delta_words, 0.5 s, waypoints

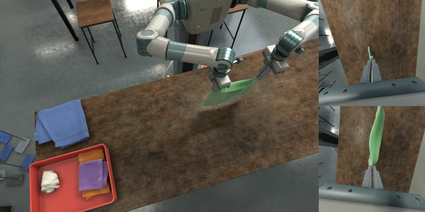R 246 928 499, 7 100 3, 27 1 -96, 4. L 484 928 567, -7 100 -1, 27 0 -96, 4. Base. Camera 1238, -4 91 40, 100 4 0

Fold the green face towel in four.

R right 22 up 13 near 76 tipaway 0 close 2 L right 22 up 14 near 76 tipaway 0 close 1 B500500500
